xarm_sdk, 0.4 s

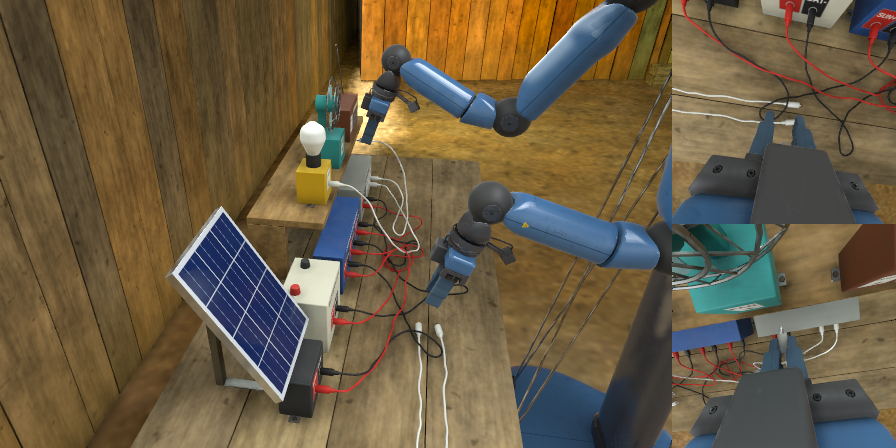R 635 -305 232, 30 0 -95, 0 -100 0, 12. L 437 218 124, 34 0 -94, -1 -100 0, 28. Base. Camera 486 1047 769, 15 -84 -51, -99 -17 -1
right.set_servo_cartesian([634.9, -304.9, 231.7, -179.9, -17.7, -0.1])
right.set_gripper_position(108)
left.set_servo_cartesian([437.3, 217.9, 123.7, -179.9, -19.9, -0.6])
left.set_gripper_position(255)
base.move(0.0, 0.0, 0.0)

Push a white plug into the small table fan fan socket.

right.set_servo_cartesian([643.1, -304.7, 231.8, -179.9, -17.7, -0.1])
right.set_gripper_position(2)
left.set_servo_cartesian([436.7, 217.9, 124.0, -179.9, -19.9, -0.6])
base.move(-0.1, -0.1, 0.0)
